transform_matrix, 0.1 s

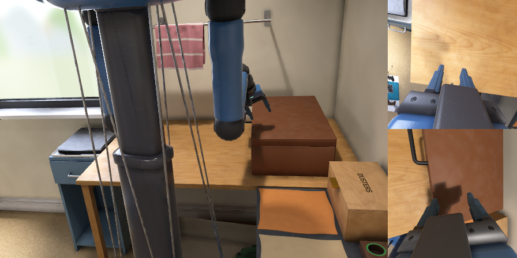R 457 -239 1011, 40 -28 -87, 26 -88 40, 70. L 341 358 982, 20 4 -98, 20 -98 1, 41. Base. Camera -895 -507 1516, 85 37 -38, 37 -93 -8
right matrix: 0.878 0.257 0.404 0.457 0.385 -0.879 -0.279 -0.239 0.283 0.401 -0.871 1.011; gripper: 0.070
left matrix: 0.957 0.205 0.204 0.341 0.202 -0.979 0.036 0.358 0.207 0.006 -0.978 0.982; gripper: 0.041
base: 0.000 0.000 0.000

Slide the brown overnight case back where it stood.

right matrix: 0.893 0.253 0.373 0.443 0.354 -0.906 -0.233 -0.266 0.279 0.340 -0.898 1.010; gripper: 0.073
left matrix: 0.957 0.205 0.204 0.341 0.202 -0.979 0.037 0.358 0.207 0.006 -0.978 0.982
